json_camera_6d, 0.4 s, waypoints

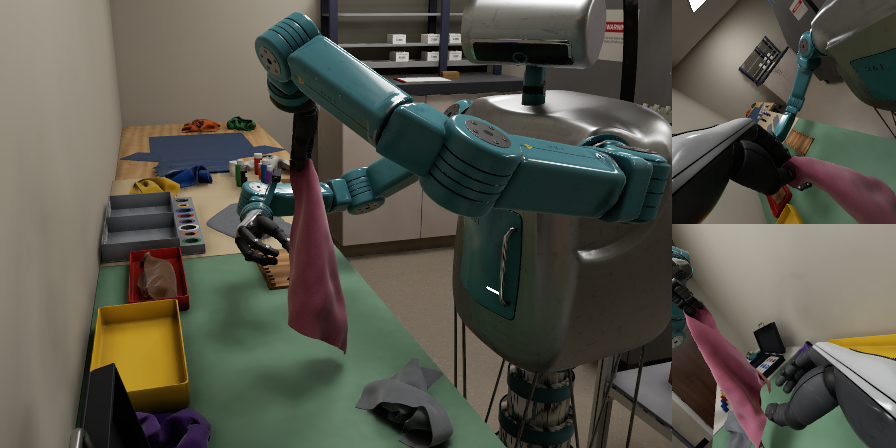R -101 50 1201, 71 45 -54, -68 22 -70, 26, tips 15 26 124, 21 67 125, 4 68 125. L -55 -95 1021, -9 89 44, -7 43 -90, 0, tips 15 -43 122, 21 -53 124, 5 -52 124. Base. Camera 589, 0 -95 -31
{"right": {"position": [-0.101, 0.050, 1.201], "rotation": [0.190, -0.866, -0.462, -0.678, 0.225, -0.700], "gripper": 0.026, "thumb": [0.015, 0.026, 0.124], "index": [0.021, 0.067, 0.125], "middle": [0.004, 0.068, 0.125]}, "left": {"position": [-0.055, -0.095, 1.021], "rotation": [0.993, 0.112, -0.022, -0.068, 0.434, -0.898], "gripper": 0.000, "thumb": [0.015, -0.043, 0.122], "index": [0.021, -0.053, 0.124], "middle": [0.005, -0.052, 0.124]}, "base": [0.000, 0.000, 0.000]}

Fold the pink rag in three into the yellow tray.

{"right": {"position": [-0.119, 0.058, 1.200], "rotation": [0.163, -0.874, -0.457, -0.699, 0.224, -0.679], "gripper": 0.025, "thumb": [0.015, 0.026, 0.124], "index": [0.021, 0.067, 0.125], "middle": [0.004, 0.067, 0.125]}, "left": {"position": [-0.060, -0.094, 1.018], "rotation": [0.992, 0.069, 0.108, 0.068, 0.433, -0.899], "gripper": 0.000, "thumb": [0.017, -0.056, 0.116], "index": [0.020, -0.044, 0.120], "middle": [0.005, -0.049, 0.122]}, "base": [0.000, 0.000, 0.000]}
